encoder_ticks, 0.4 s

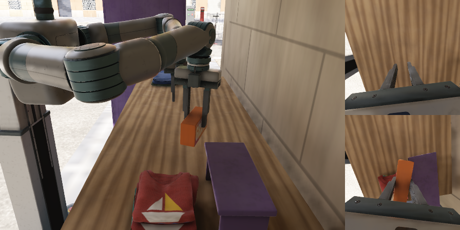R joints 95 43 -85 101 -85 97 -14, 610 -244 260, -1 0 -100, 95 -30 -1, 45. L joints 99 31 -98 112 96 -84 -7, 547 108 212, 0 0 -100, 100 5 0, 36. Torso joints 731. Base. Camera 582 -998 593, -5 92 -38, 100 6 1
3124,2542,1082,3197,1083,3155,1884,45,3179,2403,933,3321,3139,1093,1965,36,731,0,0,2048

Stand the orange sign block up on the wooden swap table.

3108,2522,1078,3021,1044,3152,1547,42,3179,2403,933,3321,3139,1092,1965,36,731,0,0,2048
